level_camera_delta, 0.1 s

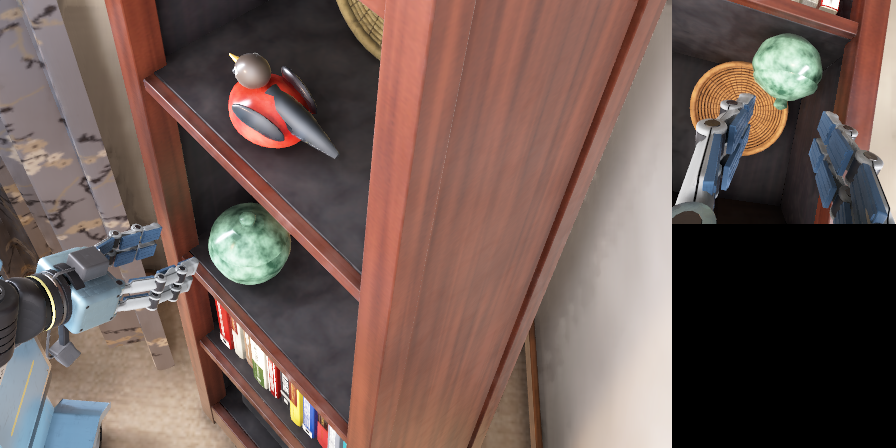R -195 942 609, 62 47 63, -71 0 70, 60. Camera 1097, 2 82 58, 100 -2 0

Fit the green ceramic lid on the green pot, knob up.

done
